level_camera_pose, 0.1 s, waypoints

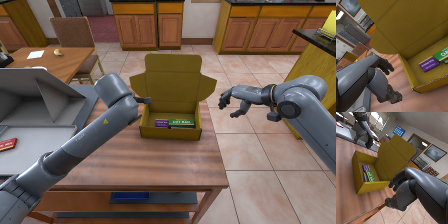R 221 389 400, -17 97 19, -62 -26 74, 29, tips 16 24 124, 26 70 124, 6 70 125, -15 70 121. L -148 431 421, -6 100 0, 10 0 -99, 65, tips 16 -6 124, 27 -87 125, 6 -87 124, -16 -88 121. Base. Head 0 45. Camera 1398, 0 71 71, 100 0 0
R555597350483597519438474574029t500500500i500500500m500500500r500500500 L463608355494600500510500401065t500500500i500500500m500500500r500500500 B500500500 E500500

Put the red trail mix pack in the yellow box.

R555598350483597519437474574030m500501500 L446608353493600499511500401065i500501500r500501500 B501500499
